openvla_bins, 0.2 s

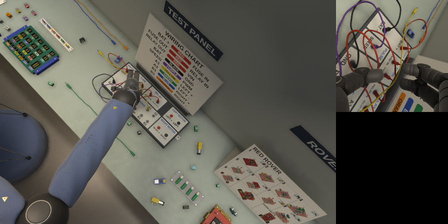R -183 -135 1215, -13 -30 95, 23 -94 -26, 28, tips 0 -26 159, 15 25 160, -15 25 160. Base. Camera 1277, 15 -29 -94

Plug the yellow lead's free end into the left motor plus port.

106 99 134 121 146 48 47 128 128 128 128 128 128 128 128 128 128 128 128
